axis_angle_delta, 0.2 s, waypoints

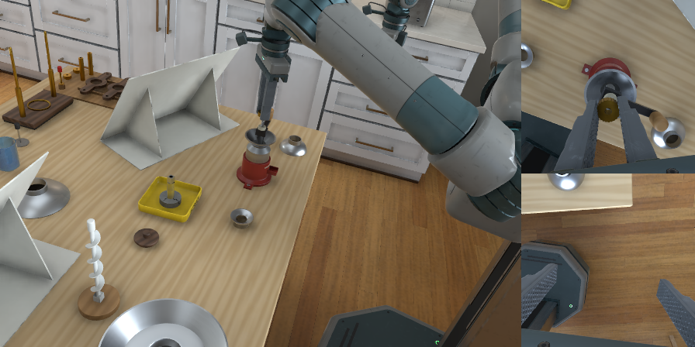R 419 -370 258, 0 0 -100, 0 -100 0, 128. L 625 -19 216, 0 1 -100, 68 -73 0, 25. Base. Camera 218 970 791, 29 -76 -59, -88 -45 14

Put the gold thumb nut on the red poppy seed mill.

right position: 0.0 0.0 0.0; rotation: -0.76 -0.64 -0.08 0.1
left position: 0.1 -0.6 -0.5; rotation: -0.08 -0.07 0.99 2.8; gripper: 0.0
base: 0.0 0.0 0.0
